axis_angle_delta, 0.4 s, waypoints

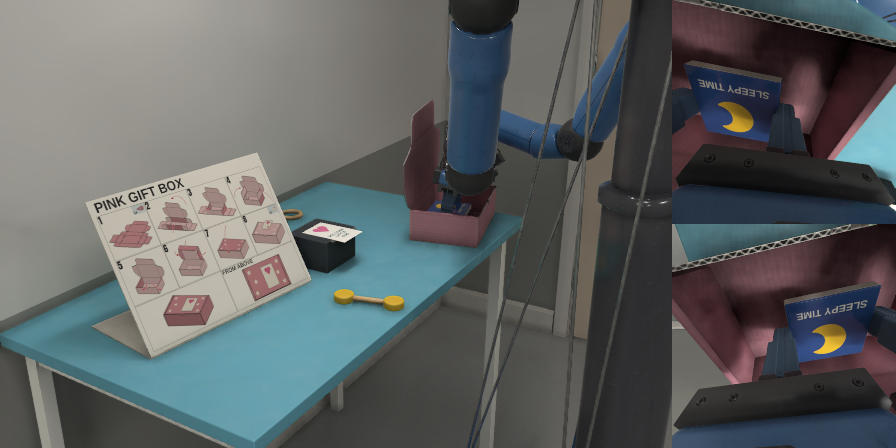R 580 -105 57, 8 15 -99, -68 73 5, 0. L 503 -23 52, 15 7 -99, -67 74 -5, 0. Base. Camera -955 1002 697, 84 -41 -35, -45 -89 -2

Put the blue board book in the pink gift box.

right position: -0.2 0.5 -3.9; rotation: 0.79 0.59 0.17 0.7
left position: 0.5 -0.2 -3.4; rotation: -0.68 -0.71 -0.18 1.5; gripper: 0.0
base: 0.0 0.0 0.0
